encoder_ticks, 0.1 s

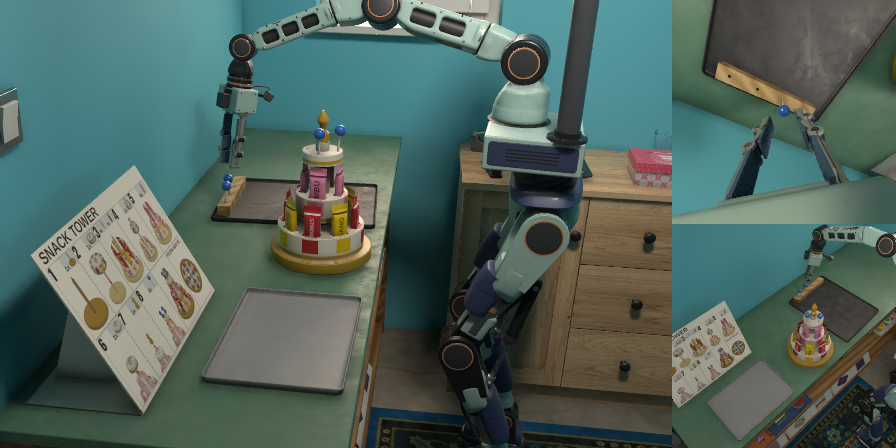R joints 3 70 22 46 -14 60 -43, 738 100 890, 10 15 -98, -79 61 1, 40. Torso joints 398. Base. Camera 4 1904 1518, 22 -90 -39, -97 -25 2
2085,2839,2297,2568,1886,2732,1564,40,398,0,0,2048

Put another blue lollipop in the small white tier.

2084,2836,2295,2575,1885,2726,1570,40,398,0,0,2048
